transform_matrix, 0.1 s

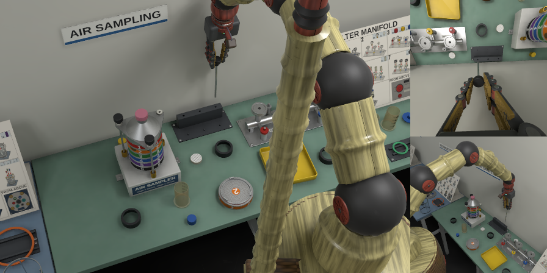R 768 257 286, 16 7 -99, -34 94 1, 26. Base. Camera -508 321 1500, 62 -1 -78, -2 -100 1
matrix: -0.929 -0.336 0.156 0.768 -0.329 0.942 0.065 0.257 -0.169 0.009 -0.986 0.286; gripper: 0.026
base: 0.000 0.000 0.000

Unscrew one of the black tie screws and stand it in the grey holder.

matrix: -0.928 -0.336 0.162 0.769 -0.331 0.942 0.057 0.257 -0.172 -0.001 -0.985 0.270; gripper: 0.018
